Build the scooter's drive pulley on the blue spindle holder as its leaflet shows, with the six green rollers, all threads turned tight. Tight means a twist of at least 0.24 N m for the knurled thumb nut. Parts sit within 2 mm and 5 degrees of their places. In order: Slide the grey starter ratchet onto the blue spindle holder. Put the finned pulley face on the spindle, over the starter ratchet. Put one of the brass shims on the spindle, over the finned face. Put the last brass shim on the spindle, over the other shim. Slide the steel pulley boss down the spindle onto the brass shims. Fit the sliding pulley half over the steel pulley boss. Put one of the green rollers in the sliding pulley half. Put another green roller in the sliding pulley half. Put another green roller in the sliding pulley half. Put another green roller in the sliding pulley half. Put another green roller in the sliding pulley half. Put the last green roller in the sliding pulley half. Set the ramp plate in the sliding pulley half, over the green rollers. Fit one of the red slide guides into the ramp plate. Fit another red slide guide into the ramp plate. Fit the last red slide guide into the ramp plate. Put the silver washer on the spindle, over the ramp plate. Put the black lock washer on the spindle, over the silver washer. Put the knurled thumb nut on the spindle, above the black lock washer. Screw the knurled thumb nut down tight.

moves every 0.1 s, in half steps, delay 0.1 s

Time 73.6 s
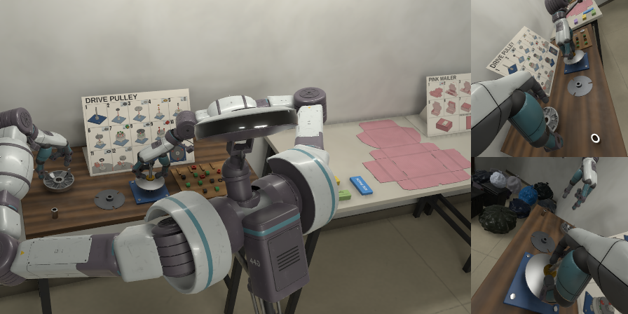C537 R471826627496600497403495476018t524530633i525583636m509555586e607744650 L393804602500600500439500421052t521493653i521397653m508445593e395786480

Rm500499507 Lt502489487i503509484
Rt500501500m500500507 Lt502489483i502509489
Rm500501506 Li502510495
Lt501494491i501503499
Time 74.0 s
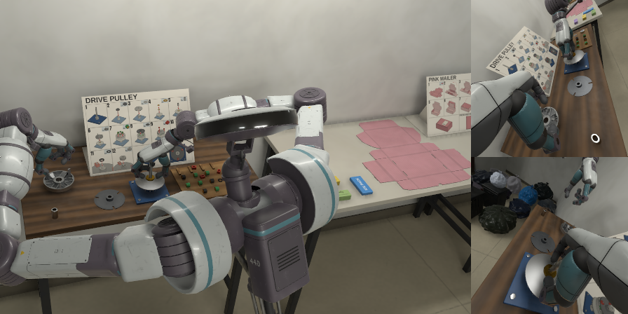C537 R471826627496600497403495476021t524529633i525587635m509554594e607744650 L393804602500600500439500421029t524478637i525411635m508445593e395786480

Lt500493496i500504500
Lt500493499i500501500
Lt500499502i501505498m500500499
Rm500500499 Lt500504500i500501500m500501500
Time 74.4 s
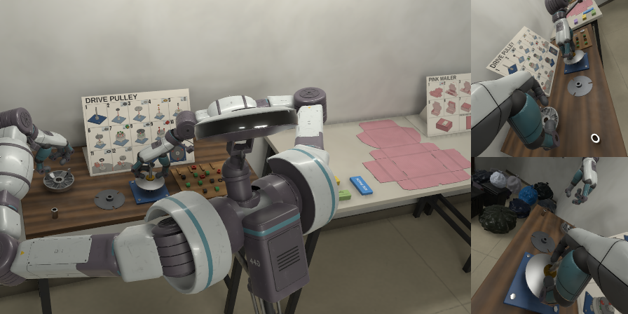C537 R471826627496600497403495476021t524530633i525587635m509555596e607744650 L393804602500600500439500421021t524471634i525414635m508445593e395786480

Lt500501499i500501500m500501500
Rm499500498 Lt500496498m500500501
hold
Rm500500498
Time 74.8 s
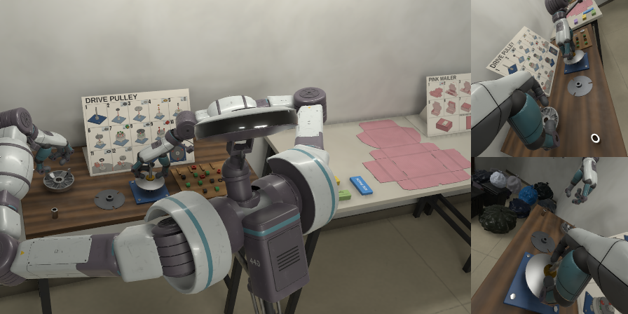C537 R471826627496600497403495476021t524530633i525587635m508555595e607744650 L393804602500600500439500421020t524471633i525416635m508446593e395786480

Lt501495499i501506498m500500498
R500492500 L500498500t500500501i500500501m500500499
R500478500m500499499 L500494500t500499500i500502500
R502456500 L500490498t500501501i500497501m500500501
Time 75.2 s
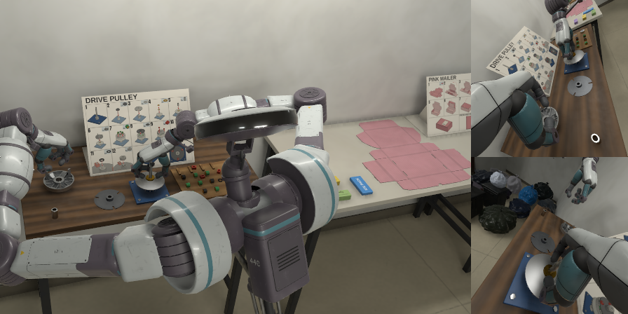C537 R471825627496600497403495476021t524530633i525587635m508555593e607743650 L393804602500600500439500421015t524467633i526418635m508446592e395786480

R504434501502502500500e511468498 L501488494i500498500
R511424504502504500500e521462496 L500492488
R519426510500506498500e527466495 L501500484
R532440516500508498500e542476492 L502512480500498498500
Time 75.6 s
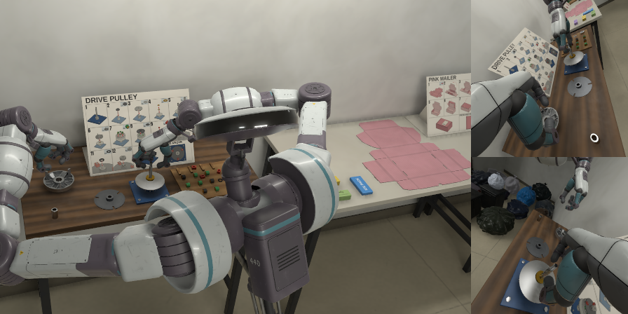C537 R472813628495600498403495477021t524530633i525587635m508554593e609738649 L393802600500600500439500421017t524468634i526416635m508446593e395785479

R543450522500508498500e553482489 L502522476
R557458531500508500500e568482484 L499524471502498498500
R569474533500508498500 L503538464502500498500
R577478543500512498500 L501534462
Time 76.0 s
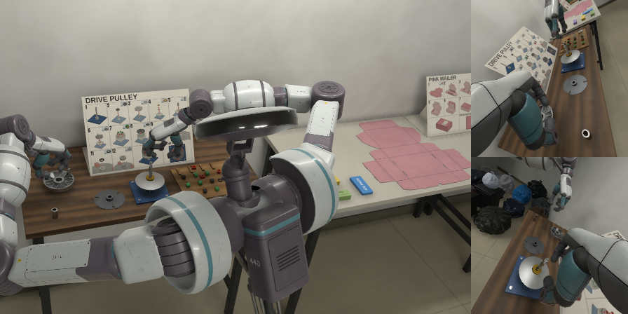C537 R482803632496600498402496483021t524530633i525587635m508554593e619734647 L393806595501600501440501420017t524468634i526416635m508446593e395787473

R589488547500512498500 L501538462502500498500
R602496553500514498500 L500538465502498498500
R611500557501514496500e606510455 L501534472
R615502560501516496500e601508450 L502532476500498498500
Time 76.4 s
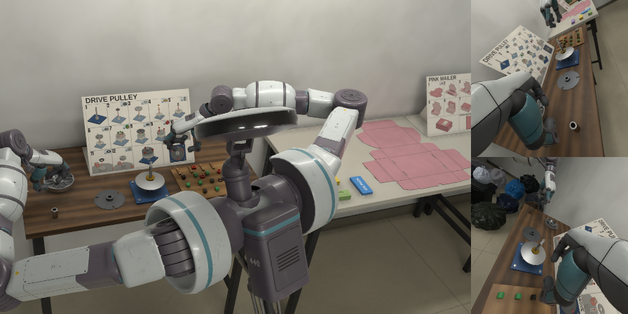C537 R500801642496600500400496492021t524530633i525587635m508554593e638736640 L393814588502600503441503420017t524468634i526416635m508446593e396790464

R617502560501516496500e598512445 L502532480
R617504562501516496500e596518441 L499534482
R617504562501516496500e589516439 L499532486
R611504559501516496500 L500530490502500498500
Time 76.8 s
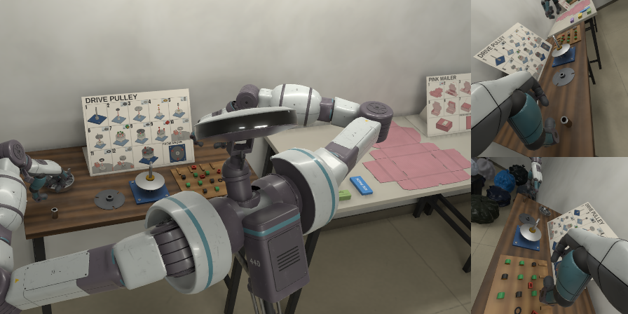C537 R524801654498600501400498503021t524530633i525587635m508554593e658738628 L393820584502600503441504419017t524468634i526416635m508446593e397792458

R602504553500514498500 L501530492
R580508541500510498500 L501530496
R554512528500508498500 L500528498
R528514515 L500524500
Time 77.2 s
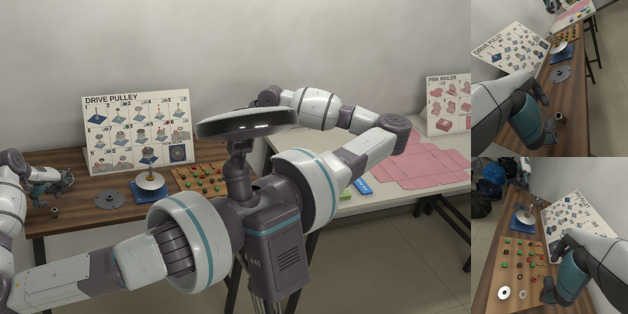C537 R543802663499600501401499512021t524530633i525587635m508554593e672741617 L393826582503600504441505419017t524468634i526416635m508446593e399794455

L498518500
L498510500
hold
R500500500
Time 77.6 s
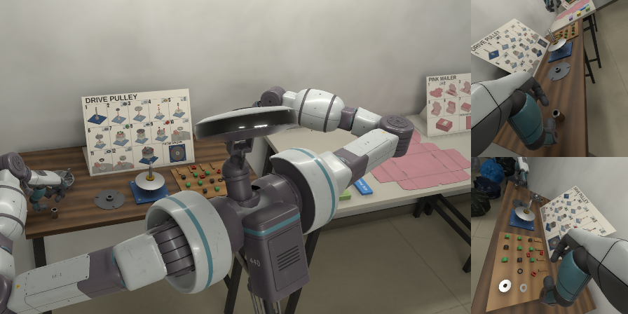C537 R546804664500600501401500513021t524530633i525587635m508554593e674742615 L393829582503600504441505419017t524468634i526416635m508446593e399796455

L502500500
hold
L502502500
L508510501
L514520501500498500500
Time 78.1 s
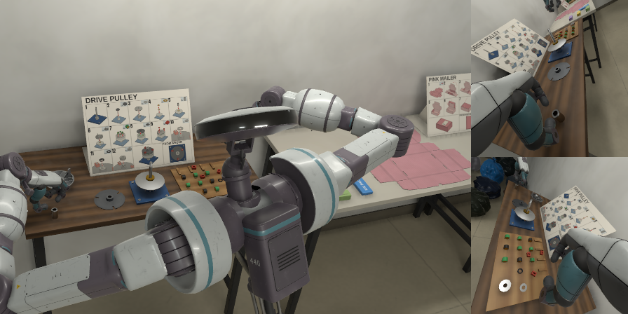C537 R546804664500600501401500513021t524530633i525587635m508554593e674742615 L393829582503600504441505419017t524468634i526416635m508446593e399796455

L514530499
L511534498
L506530501
L502522500
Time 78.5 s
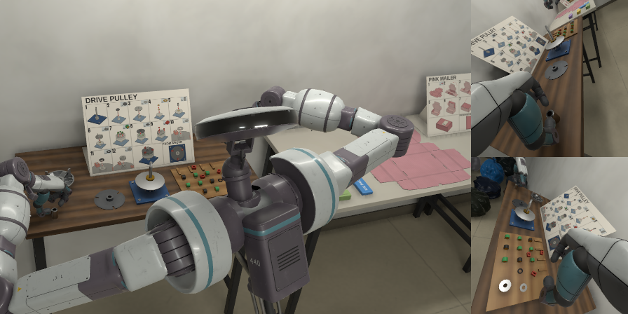C537 R546804664500600501401500513021t524530633i525587635m508554593e674742615 L396835582503600504442505419017t524468634i526416635m508446593e401799453

hold
hold
hold
L500500500
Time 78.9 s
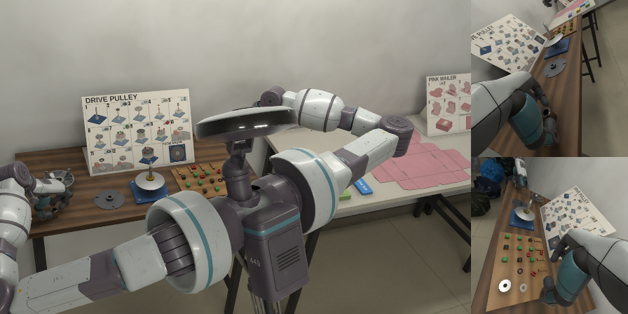C537 R546804664500600501401500513021t524530633i525587635m508554593e674742615 L396837582503600504442505419017t524468634i526416635m508446593e401799453

hold
Lt500496500i500503500
Lt500495500i500505500
hold
Li501505500
Li501505500
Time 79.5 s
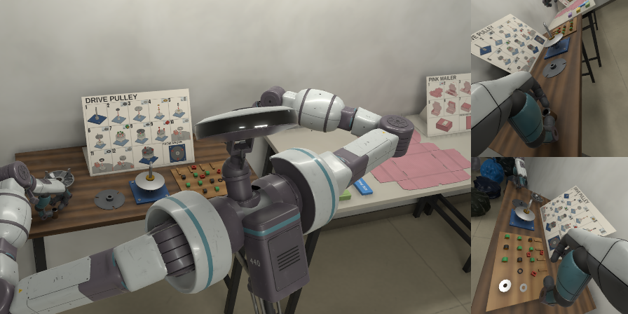C537 R546804664500600501401500513021t524530633i525587635m508554593e674742615 L396837582503600504442505419010t524463634i526421635m508446593e401799453

Lt500499499i501505500
Lt499498499i500505500
Lt500501500i499500500
Lt500499499i500502499m500500499
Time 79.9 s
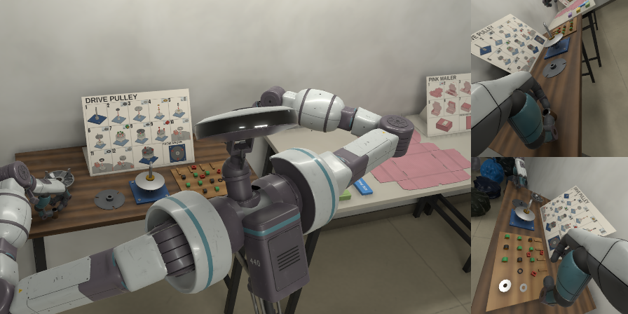C537 R546804664500600501401500513021t524530633i525587635m508554593e674742615 L396837582503600504442505419007t524463633i527425636m508446593e401799453

Lt501496498i501503498m500501496
Lt501495497i501505497
Lt501495498m500500496
L500494500t501494499i501506498m500500496
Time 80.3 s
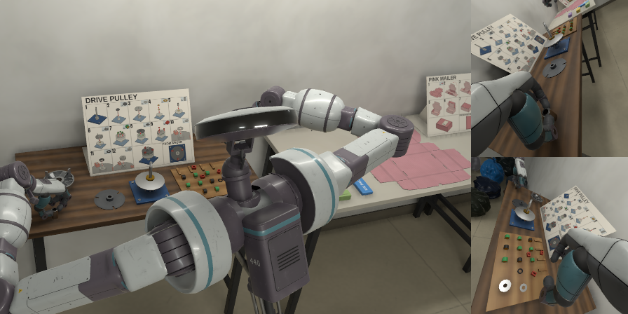C537 R546804664500600501401500513021t524530633i525587635m508554593e674742615 L396837582503600504442505419006t524462632i527426634m509447589e401799453

L500486500m500500496
L504474503m500500496
L513464508m500500496
L531456522t500494498m500500496
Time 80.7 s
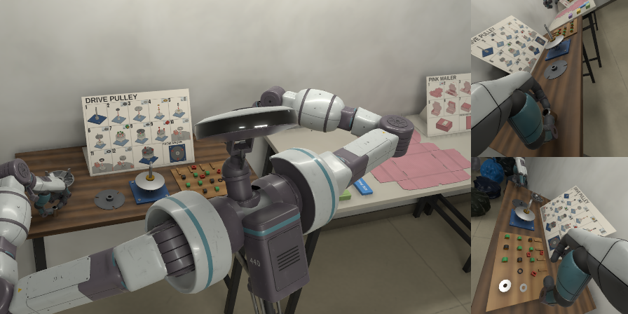C537 R546804664500600501401500513021t524530633i525587635m508554593e674742615 L396834583503600504442505419005t525462633i527426635m509446585e401798453

L550458536e492492531
L568460549m500499497
L580458560
L591454568
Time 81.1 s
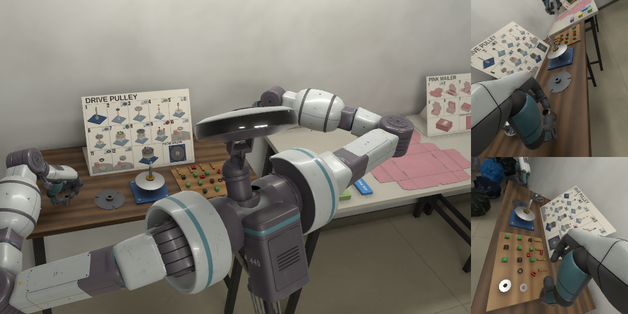C537 R546804664500600501401500513021t524530633i525587635m508554593e674742615 L407825590503600504442505419005t524462633i527426635m509446580e400797459

L597454571m500499498
L599452571
L599452571
L599452569
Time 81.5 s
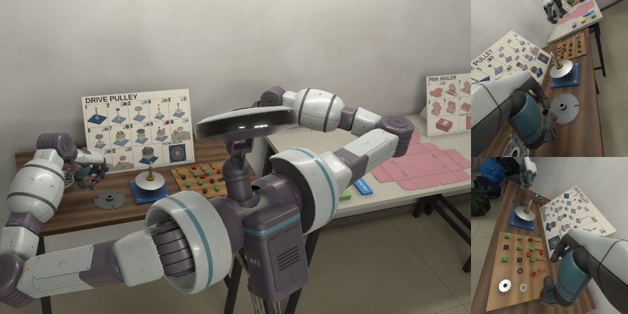C537 R546804664500600501401500513021t524530633i525587635m508554593e674742615 L427816604503600504442505419006t524462633i527426635m509444578e401799474

L599454569500502500500e510492591
L599452571
L599452571
L595454568
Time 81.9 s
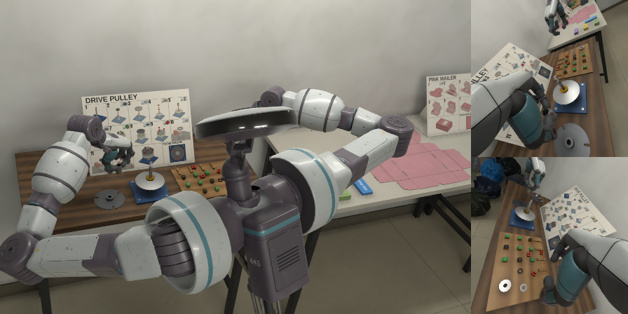C537 R546804664500600501401500513021t524530633i525587635m508554593e674742615 L447806617503600504441505419006t524462633i527426635m509444578e403797493

L586456563
L574466552
L557480541
L538494525
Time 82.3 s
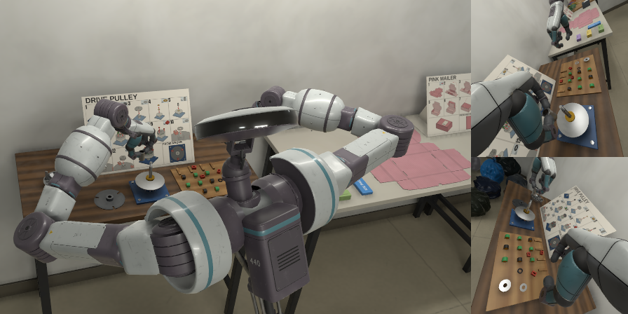C537 R546804664500600501401500513021t524530633i525587635m508554593e674742615 L464799629503600504441505419006t524462633i527426635m509444578e409795511

L518508513
L506514503
L500510500
hold
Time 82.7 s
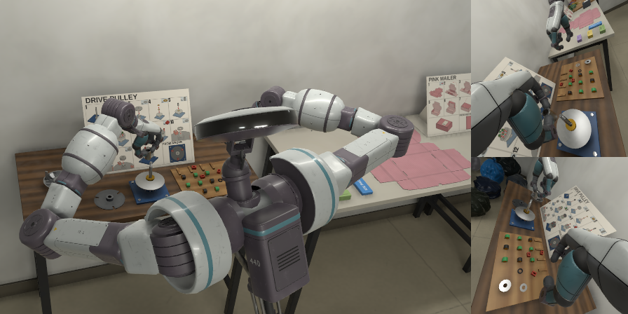C537 R546804664500600501401500513021t524530633i525587635m508554593e674742615 L468800631503600504441505419006t524462633i527426635m509444578e411795515

hold
hold
L509502496502500500500
L516502489504500503500
L519504487504500503500
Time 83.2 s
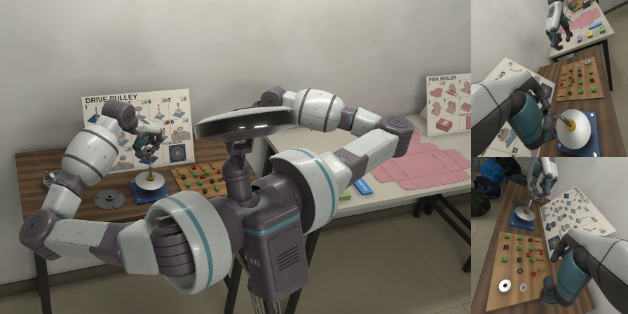C537 R546804664500600501401500513021t524530633i525587635m508554593e674742615 L469801630502600505441506419006t524462633i527426635m509444578e412796514

L514502490
L509508494
L502512498
L500522500
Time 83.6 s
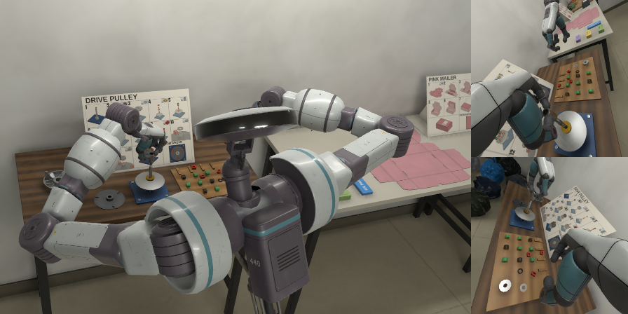C537 R546804664500600501401500513021t524530633i525587635m508554593e674742615 L471802629502600506441506419006t524462633i527426635m509444578e412797513

L500528500
L500530498t502494498
L500526500
L500532500
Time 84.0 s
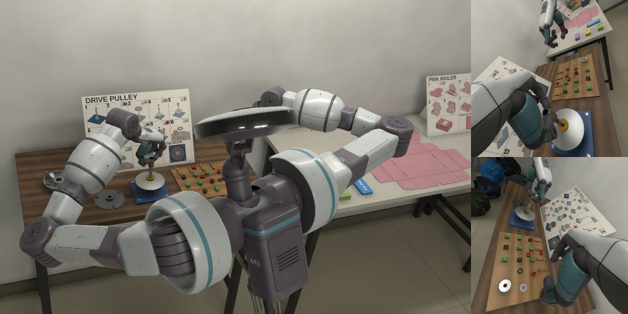C537 R546804664500600501401500513021t524530633i525587635m508554593e674742615 L471807629502600506441506419006t525462633i527426635m509444578e413801511

L500540500
L500548500
L500546500502500500500
L500536500
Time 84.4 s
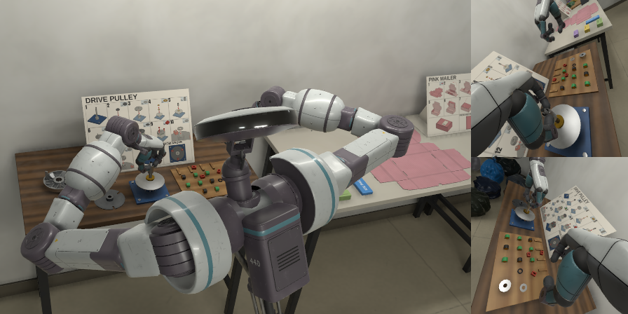C537 R546804664500600501401500513021t524530633i525587635m508554593e674742615 L471815629502600506441506419006t525462633i527426635m509444578e414803510

L500524498
L500512498e497498495
Lt501495498
hold
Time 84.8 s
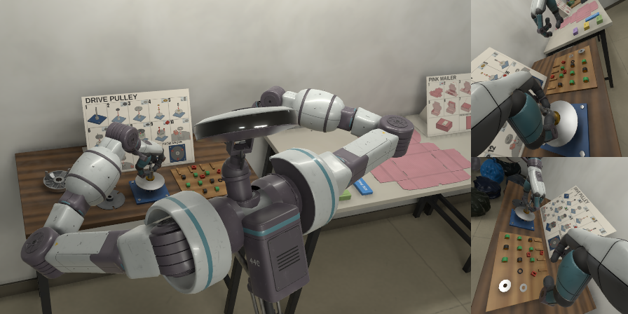C537 R546804664500600501401500513021t524530633i525587635m508554593e674742615 L471819629502600507441506419006t525461633i527426635m509444578e414806507

hold
Lt500497499i500503499
Lt499500500i500501500
Lt500501500i500499500
hold
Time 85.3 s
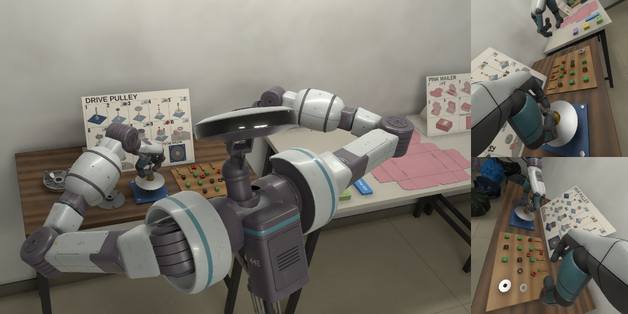C537 R546804664500600501401500513021t524530633i525587635m508554593e674742615 L471819629502600507441506419008t524463633i527425636m509444578e414805507

Lt501501500i500499500
Lt500501500i500499500
Lt500506501i499495499m500500501
Lt500505500i499492499m500500503
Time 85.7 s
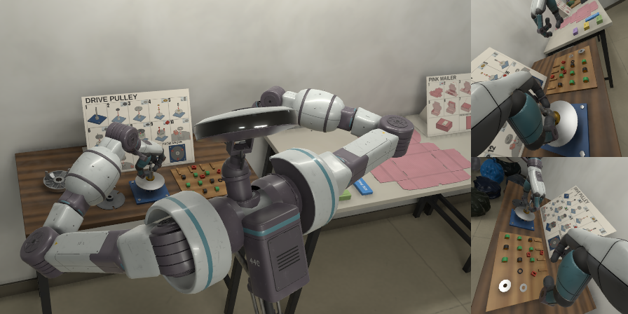C537 R546804664500600501401500513021t524530633i525587635m508554593e674742615 L471819629502600507441506419009t525464633i527424636m509444578e414805507

Lt500503500i499494500m500501510
Lt500499499i500498500m500503512
L502494500m500500514
L502484500i500501500m500498511
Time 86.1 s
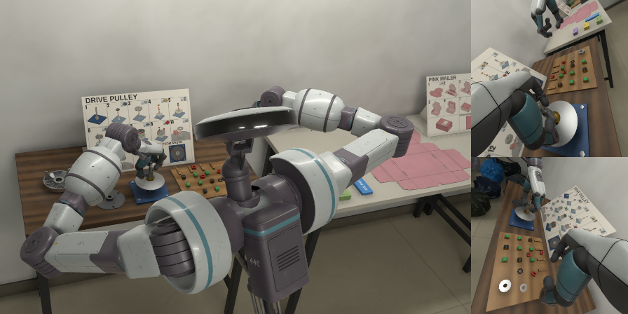C537 R546804664500600501401500513021t524530633i525587635m508554593e674742615 L471819629502600507441506419015t525467633i526417635m509447588e414805507

L500466500m500498509
L500446500t500499500m500498506
L500432500m500499503
L500428502m500500499
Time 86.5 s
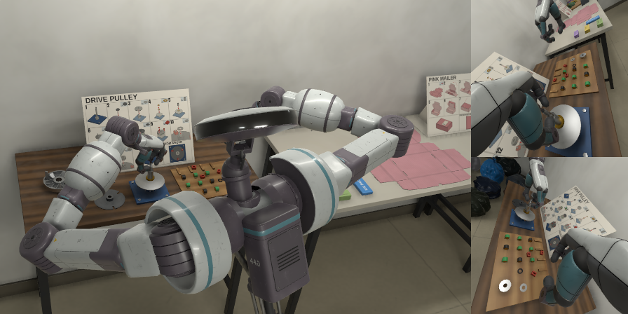C537 R546804664500600501401500513021t524530633i525587635m508554593e674742615 L471811629502600507441507419015t525466633i526418635m509444599e413803509

L500438502m500503496
L500454500m500503495
L500474500m500501497
L498488500m500499497
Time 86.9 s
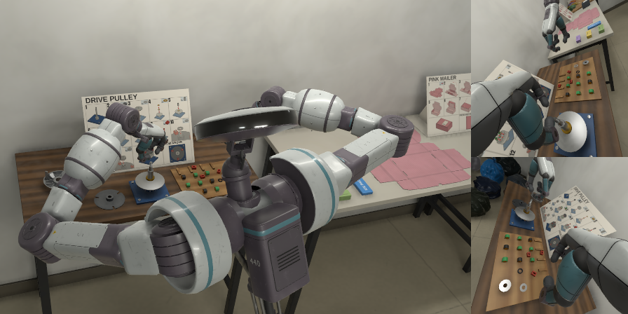C537 R546804664500600501401500513021t524530633i525587635m508554593e674742615 L471800629502600507441507419013t525466633i526418635m509447596e411797513

hold
hold
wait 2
Lt500503505i499495507m500500505
Lt500515515i499480517m499496524
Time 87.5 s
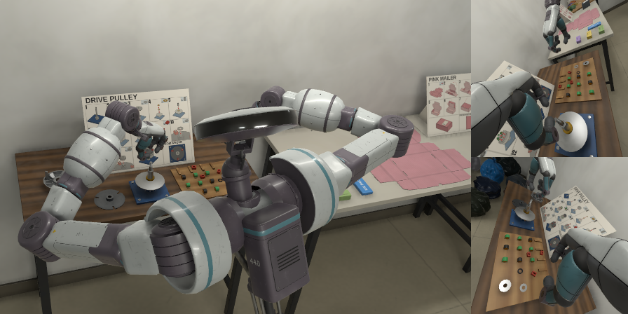C537 R546804664500600501401500513021t524530633i525587635m508554593e674742615 L471799629502600507441506419015t525466634i525417637m509446594e411796513

Lt501534520i500463518m497470550
Lt499537515i503463511m497442553
Lt498529506i506473502m498431536
Lt497517499m500451512
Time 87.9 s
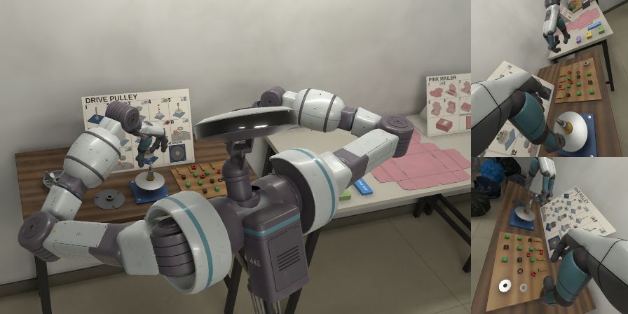C537 R546804664500600501401500513021t524530633i525587635m508554593e674742615 L471799629502600507441506419088t524501654i526377655m505407650e411796513

Lt498509498m501476501
Lm500492499
Lm500497500
L500498500
L496490499
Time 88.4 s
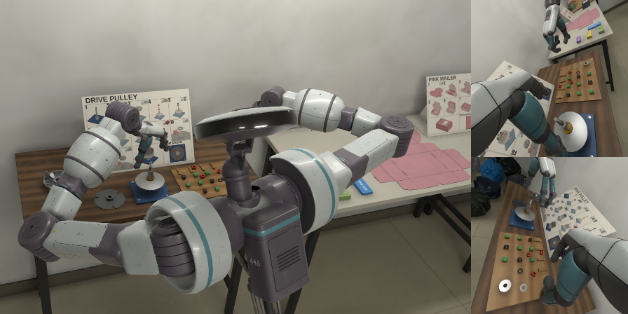C537 R546804664500600501401500513021t524530633i525587635m508554593e674742615 L471799629502600507441507419119t522513652i530372654m506370654e411796514

L486482499
L458488498498500502500
L427502497
L397520495
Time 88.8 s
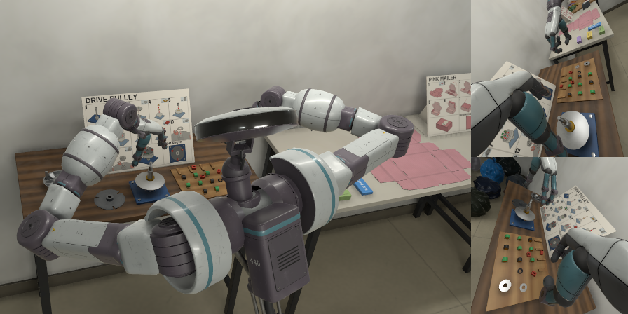C537 R546804664500600501401500513021t524530633i525587635m508554593e674742615 L468797629501600507441506419119t522513652i530372654m506370655e410795513

L379530496498498500500
L367534496496498499500
L365534495496500501500
L365534493
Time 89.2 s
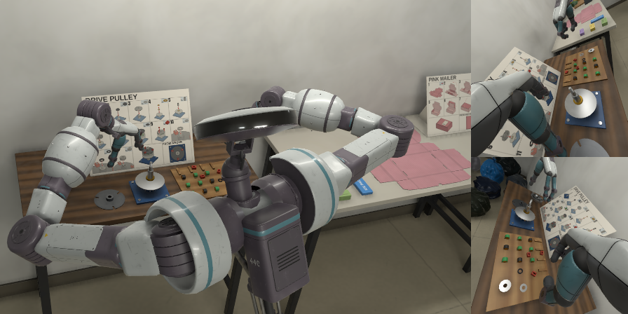C537 R546804664500600501401500513021t524530633i525587635m508554593e674742615 L445802628501600505442505419119t522513652i530372654m506370655e406794506

L367534494498500502500
L367536494
L367534496496498501500e489478496
L367534496e489474504
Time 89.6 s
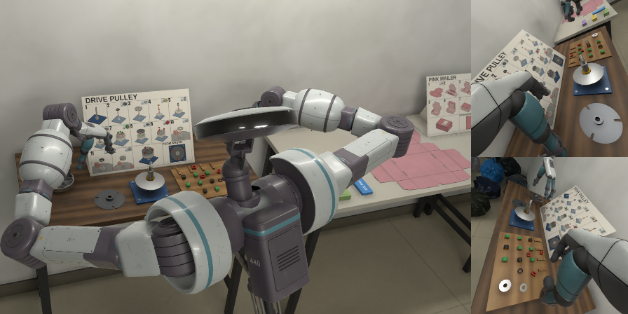C537 R546804664500600501401500513021t524530633i525587635m508554593e674742615 L418809628501600503441503419119t522513652i530372654m506370655e404792502

L369532496497500504500
L385532495497500504500
L407530497
L443530498
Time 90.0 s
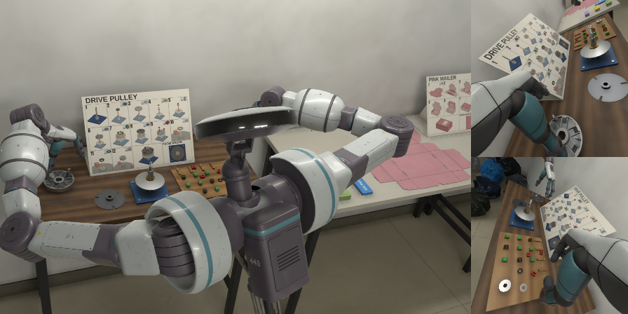C537 R546804664500600501401500513021t524530633i525587635m508554593e674742615 L392816627501600500441501419119t522513652i530372654m506370655e402787504

L474528499
L494518501
hold
L500500500
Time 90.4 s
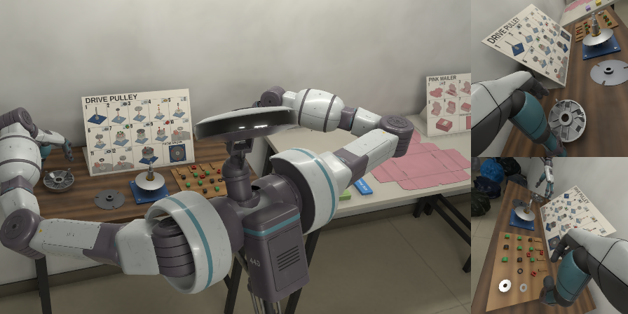C537 R546804664500600501401500513021t524530633i525587635m508554593e674742615 L384821627500600500441500419119t522513652i530373654m506370655e403787506

hold
hold
L509510494
L518522489
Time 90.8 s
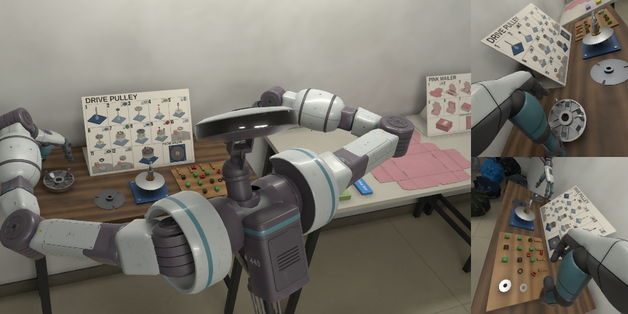C537 R546804664500600501401500513021t524530633i525587635m508554593e674742615 L384821627500600500442500419119t522513652i530373654m506370655e403787505

L523540484
L521548486
L514552488
L507546495
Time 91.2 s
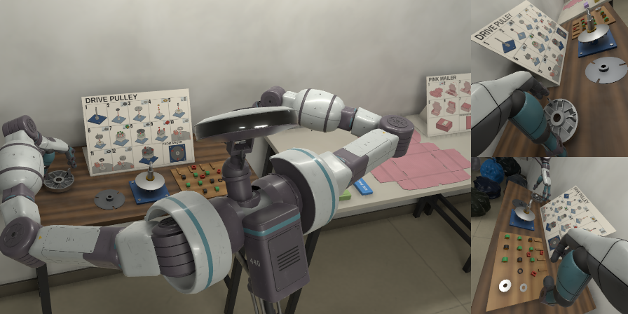C537 R546804664500600501401500513021t524530633i525587635m508554593e674742615 L388829624499600500442500419119t522513652i530372654m506370655e404793500

L500534498
L500524500
L500512500i500497499
hold
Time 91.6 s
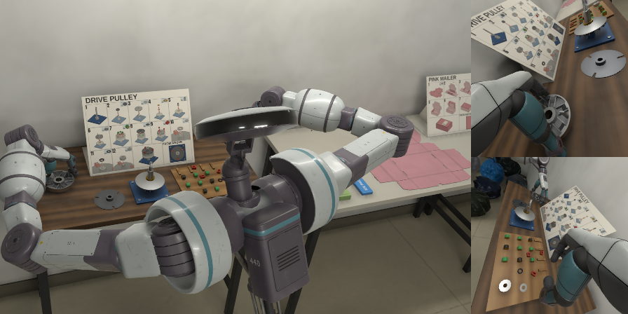C537 R546804664500600501401500513021t524530633i525587635m508554593e674742615 L388835624500600500442500419119t522513652i530372654m506370655e405795500

hold
hold
Lt500499501i500502501m500502500
Lt500496501i500505501m500505500
Lt500495501
